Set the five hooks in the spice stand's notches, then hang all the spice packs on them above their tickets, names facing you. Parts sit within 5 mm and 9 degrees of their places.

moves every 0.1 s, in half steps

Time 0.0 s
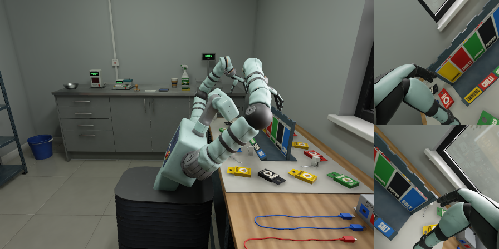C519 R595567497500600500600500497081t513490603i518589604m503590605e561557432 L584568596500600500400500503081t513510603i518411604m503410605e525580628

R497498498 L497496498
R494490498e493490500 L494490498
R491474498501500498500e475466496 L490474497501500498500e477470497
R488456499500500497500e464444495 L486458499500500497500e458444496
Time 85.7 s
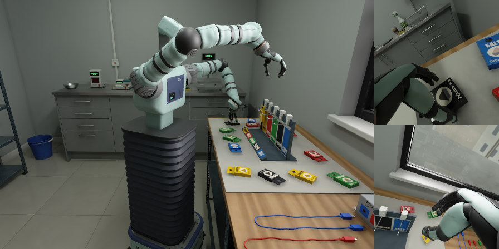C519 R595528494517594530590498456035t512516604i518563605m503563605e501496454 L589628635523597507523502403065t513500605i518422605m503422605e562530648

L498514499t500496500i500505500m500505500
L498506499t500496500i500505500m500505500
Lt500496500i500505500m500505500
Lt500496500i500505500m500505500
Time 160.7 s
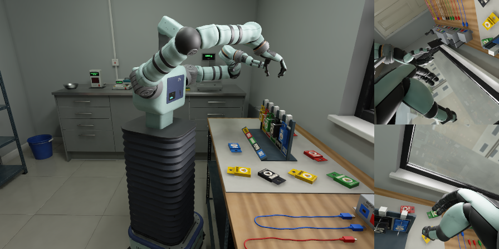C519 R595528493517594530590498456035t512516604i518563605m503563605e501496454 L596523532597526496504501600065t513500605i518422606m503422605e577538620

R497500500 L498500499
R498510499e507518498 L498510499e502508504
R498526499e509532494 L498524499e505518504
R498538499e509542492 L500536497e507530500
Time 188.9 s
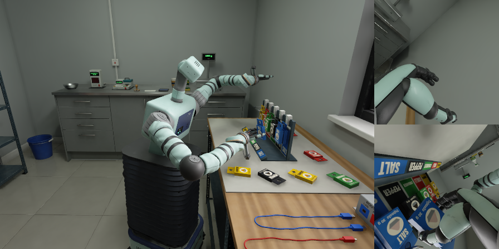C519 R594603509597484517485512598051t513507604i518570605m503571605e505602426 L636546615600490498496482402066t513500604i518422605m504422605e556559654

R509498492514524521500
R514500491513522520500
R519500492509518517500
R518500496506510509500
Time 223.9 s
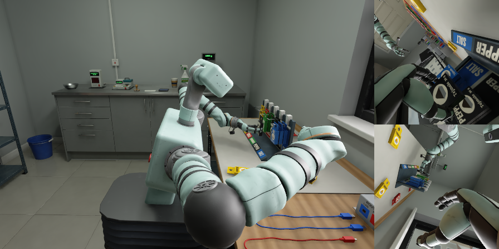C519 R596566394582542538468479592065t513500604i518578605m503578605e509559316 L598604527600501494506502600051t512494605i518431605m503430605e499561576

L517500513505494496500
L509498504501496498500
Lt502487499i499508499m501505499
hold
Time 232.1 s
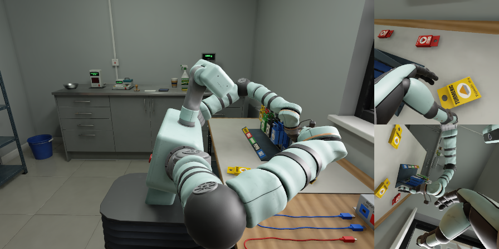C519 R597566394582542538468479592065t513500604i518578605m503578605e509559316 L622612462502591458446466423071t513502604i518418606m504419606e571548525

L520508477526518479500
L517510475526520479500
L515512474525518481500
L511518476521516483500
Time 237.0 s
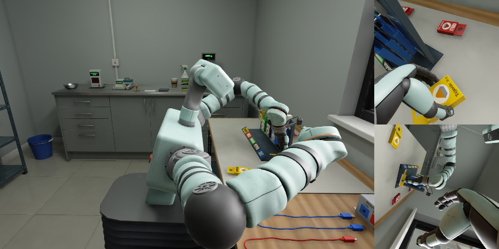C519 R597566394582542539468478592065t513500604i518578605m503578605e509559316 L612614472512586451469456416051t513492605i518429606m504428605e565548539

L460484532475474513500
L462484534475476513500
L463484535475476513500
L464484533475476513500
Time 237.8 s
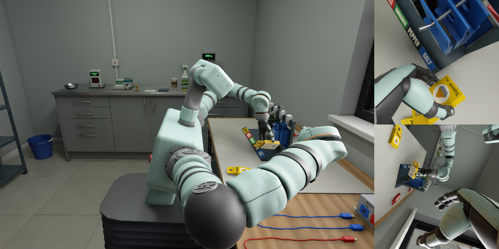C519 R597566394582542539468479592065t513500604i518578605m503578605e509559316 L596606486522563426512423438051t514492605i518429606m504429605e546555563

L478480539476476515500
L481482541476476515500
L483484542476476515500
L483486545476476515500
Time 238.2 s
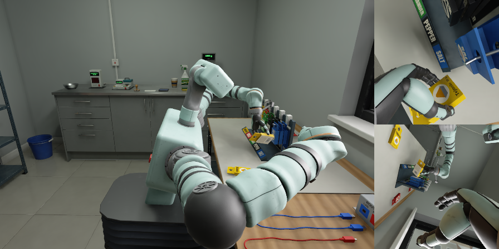C519 R597566394582542539468479592065t513500604i518578605m503578605e509559316 L593602495531552420531415457051t514492605i518429606m504429605e533558571

L485490546476476515500t499488499
L486494547477476517500
L486496547477476517500
L489498547476476515500
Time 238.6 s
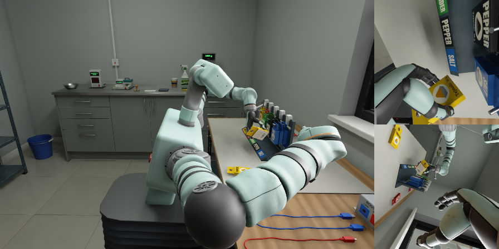C519 R597566394582542539468479592065t513500604i518578605m503578605e509559316 L590601505541541418548414480051t513492605i518429606m504429605e521560575

L491500548476476515500
L489500550478476516500
L491500551478476516500
L494500551479474514500
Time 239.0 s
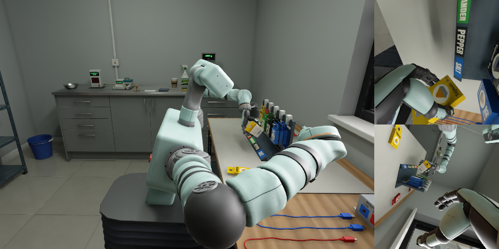C519 R597566394582542538468479592065t513500604i518578605m503578605e509559316 L589601517552532421559419505051t513492605i518429606m504429605e511561577

L495500552479474514500
L495500552478474516500
L497500553476474515500e476510502
L499500554477474513500e478512503
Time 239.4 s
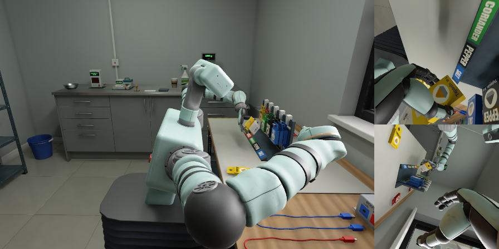C519 R597566394582542538468479592065t513500604i518578605m503578605e509559316 L589601529564525427563429531051t513492605i518429606m504429605e503563577

L500500556479474514500
L500500556479474514500
L500500556480472513500
L502498557479472511500
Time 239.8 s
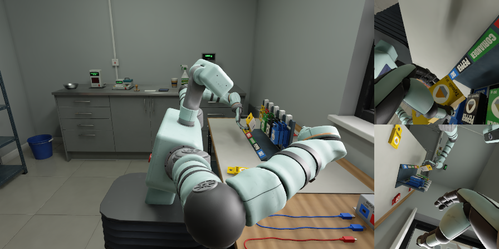C519 R597566394582542538468479592065t513500604i518578605m503578605e509559316 L589602540574522436562441552051t513492605i518429606m504429605e499564577

L502498557477472513500
L503498558477472513500
L505500559480472513500
L505500559480472510500
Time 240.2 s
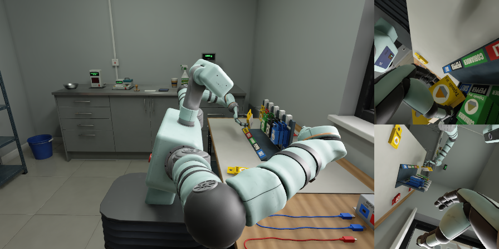C519 R597566394582542538468479592065t513500604i518578605m503578605e509559316 L591602553584520450554458573051t513492605i518429606m504429605e497564577

L505498559480472510500
L505498562479470511500e502508501
L507498563480470510500
L510498563481470508500
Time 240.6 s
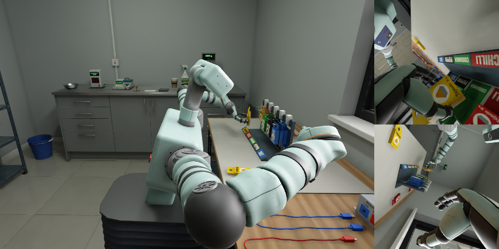C519 R597566394582542538468479592065t513500604i518578605m503578605e509559316 L593603568592520466539475589051t513492605i518429606m504429605e497565577

L513498563480470507500
L513498565480470507500
L514498564481470508500
L520498556484472505500
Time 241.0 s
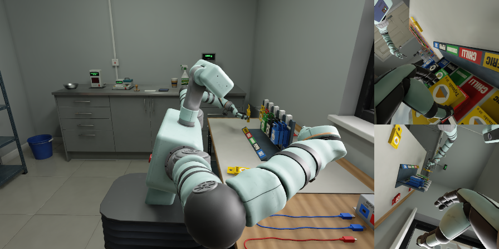C519 R597566394582542538468479592065t513500604i518578605m503578605e509559316 L596603585596523486516493598051t513492605i518429606m504429605e501565577

L523498545488478503500
L521498529492486501500
L516500512496492502500
L508498503
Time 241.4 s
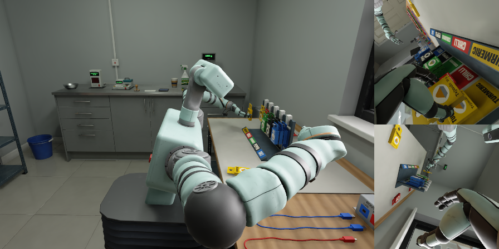C519 R597566394582542538468479592065t513500604i518578605m503578605e509559316 L601604592597524495505500600051t513492605i518429606m504429605e506565578

L501496498
hold
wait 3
L498496496
hold
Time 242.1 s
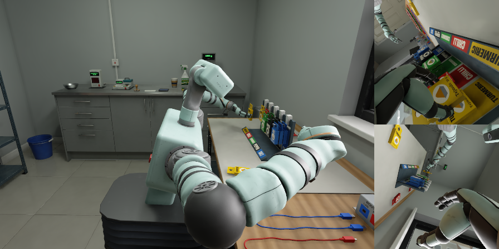C519 R597566394582542538468479592065t513500604i518578605m503578605e509559316 L602604592597525496504500600051t513492605i518429606m504429605e506565578

L498496496
hold
hold
hold
L501496498
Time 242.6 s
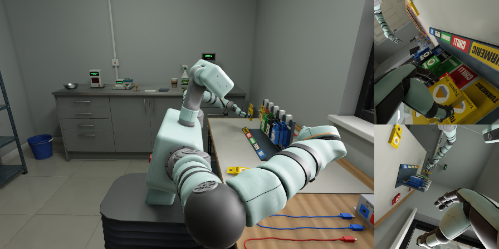C519 R597566394582542538468479592065t513500604i518578605m503578605e509559316 L602604592597525496505500600051t513492605i518429606m504429605e506565578

L504496498501500498500
L511498499
L517498498503500500500
L521500499
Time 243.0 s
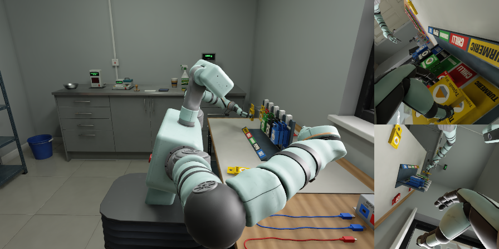C519 R597566394582542538468479592065t513500604i518578605m503578605e509559316 L605604592597524496505499600051t513492605i518429606m504429605e509565578

L526500499
L528500499
L530500497
L528498496
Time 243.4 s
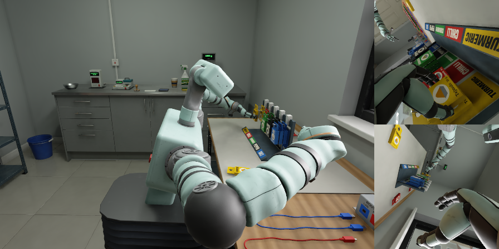C519 R597566394582542538468479592065t513500604i518578605m503578605e509559316 L611605592597524496505499600051t513492605i518429606m504429605e516565577

L525496497
L517496498
L508498499t500491500i500506500m500504500
L503500500t500497500i500502500m500501500
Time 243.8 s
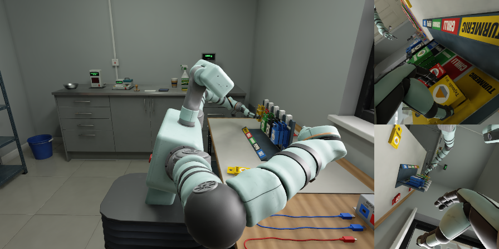C519 R597566394582542538468479592065t513500604i518578605m503578605e509559316 L616605591597524496505499600051t513492605i518429606m504428605e520566577

L498502499t500501500i500499500m500499500
L498500499t500501500i500498500
L498498499t500501500i500498500m500498500
Lt500502500i500498500m500497500
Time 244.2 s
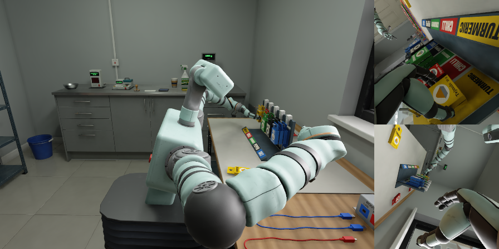C519 R597566394582542538468479592065t513500604i518578605m503578605e509559316 L616606592597524496505499600055t513494605i518427606m504427605e521566577

Lt500506500i500495500m500494500
Li500495500m500496500
Lt500504500i500497500m500497500
hold
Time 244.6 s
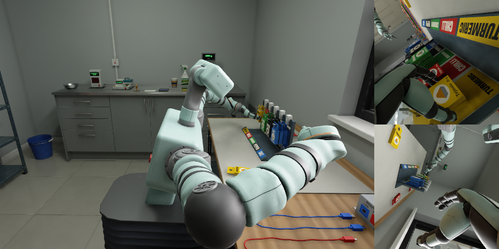C519 R597566394582542538468479592065t513500604i518578605m503578605e509559316 L616606592597524496505499600065t513500605i518422606m504422605e521566577

L497496498
L487496497
L474496498
L457496497
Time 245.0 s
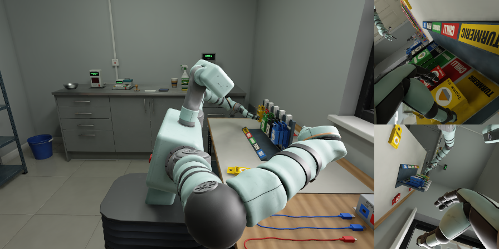C519 R597566394582542538468479592065t513500604i518578605m503578605e509559316 L612606591597524496504499600066t513500605i518422606m504422605e518566577

L443496492500500503500
L438494473500502510500
L442492448501504516500t500502500i500497500m500497500
L451490422503504522500
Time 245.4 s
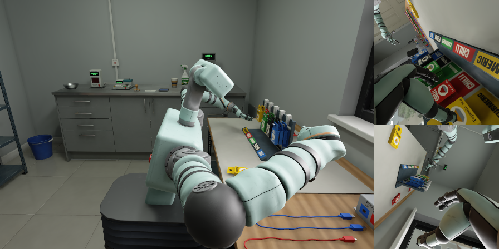C519 R596566394582542538468479592065t513500604i518578605m503578605e509559316 L600606584595532496505498600068t513501605i518420606m504420605e503564577

L461490407504504528500t500502500
L464490399505506529500e453484489
L465492395504506531500e466482489
L465490395504506531500e477476487
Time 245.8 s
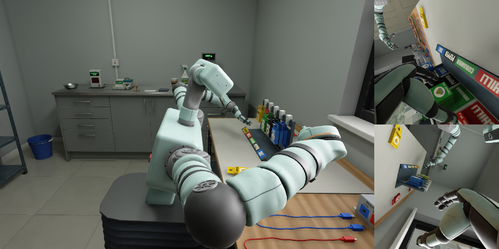C519 R597566394582542538468479592065t513500604i518578605m503578605e509559316 L592605562585552495508496600071t513502605i518419606m504419605e490560575

L466492396503506532500e490474487
L467492394503506532500e499474489
L467492394503506532500
L467490394503506532500
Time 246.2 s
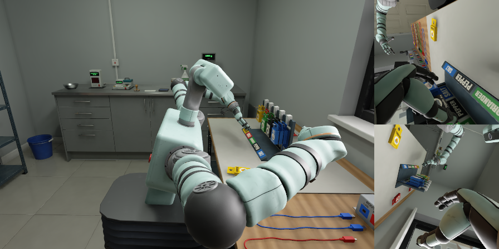C519 R597566394582542538468479592065t513500604i518578605m503578605e509559316 L585604539570571494513495599071t513502605i518419606m504419605e488554572

L470490394503506532500
L474490392503504532500
L477490392503504532500
L484490392503506532500e585520520
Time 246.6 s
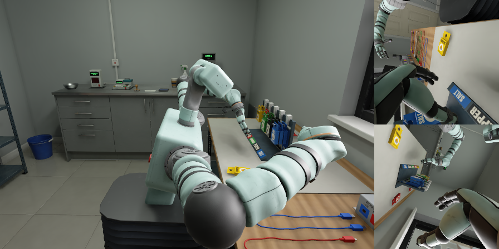C519 R596566394582542538468479592065t513500604i518578605m503578605e509559316 L579603516551586496517495598071t513502605i518419606m504419605e496550571

L487496392503506535500e615548528
L487506395502504534500
L486516396501504531500
L479524399503504530500e643582488
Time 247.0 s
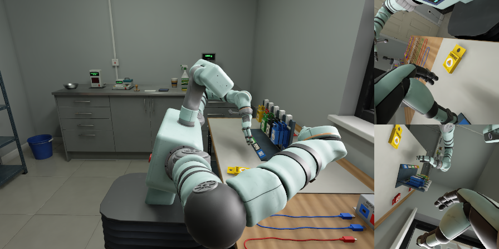C519 R597566394582542538468479592065t513500604i518578605m503578605e509559316 L576606493528596497521497598071t513502605i518419606m504419605e524564576

Re503500500 L473528401504504528500e632566465
L463530404502504527500
L457534409502504527500
L457538424502504524500
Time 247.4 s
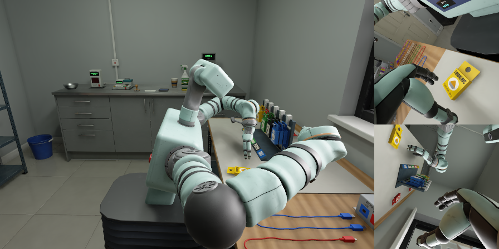C519 R597566394582542538468479592065t513500604i518578605m503578605e509559316 L569613475510599499524498597071t513502605i518419606m504419605e551577566

L463538439501502518500
L475530461499500512500
L485522481500500507500
L492512494
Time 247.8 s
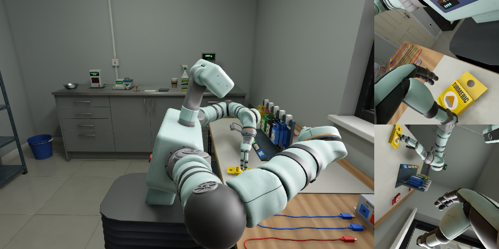C519 R597566394582542538468479592065t513500604i518578605m503578605e509559316 L563621465499600501525500597071t513502605i518419606m504419605e560583559

hold
hold
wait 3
L498498503
hold
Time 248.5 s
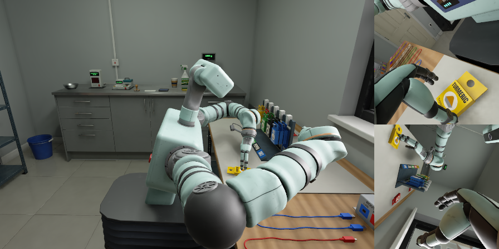C519 R597566394582542538468479592065t513500604i518578605m503578605e509559316 L563621465499600500525500597071t513502605i518419606m504419605e560584559

L498498503
hold
hold
L499504502
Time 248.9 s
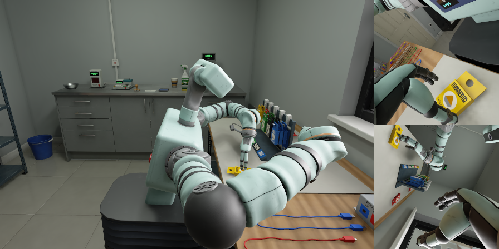C519 R597566394582542538468479592065t513500604i518578605m503578605e509559316 L563621466499600500525500597071t513502605i518419606m504419605e560584559

L499512502
L497524500
L497530500500502497500t500498500i500501500m500503500
L497530500t500496500i500504500m500505500
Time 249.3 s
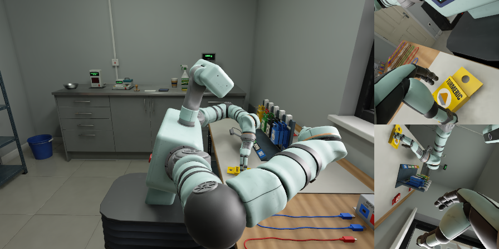C519 R597566394582542538468479592065t513500604i518578605m503578605e509559316 L563627466500600500526500597069t513501605i518419606m504420605e559586559

L497526500t500496500m500505500
L497516500t500496500m500505500
L499508502t500496500i500503500m500505500
Lt500496500i500503500m500505500
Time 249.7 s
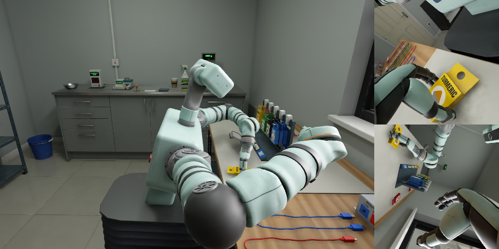C519 R597566394582542538468479592065t513500604i518578605m503578605e509559316 L563631466500600500526500597059t513497605i518424606m504426605e559589559

Lt500496500i500503500m500505500
Lt500496500i500503500m500505500
Lt500501500i500503500m500501500
Li500503500m500499500
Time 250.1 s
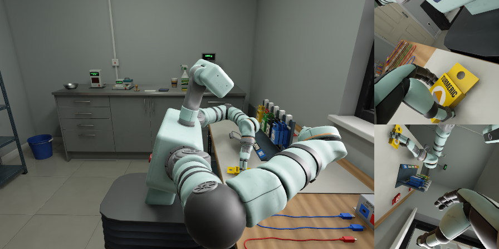C519 R597566394582542538468479592065t513500604i518578605m503578605e509559316 L563631466500600500526500597055t513496605i518427606m504429605e559589559

Li500503500
Li500503500
Li500504500
L497496500t500498500i500500499m500501500
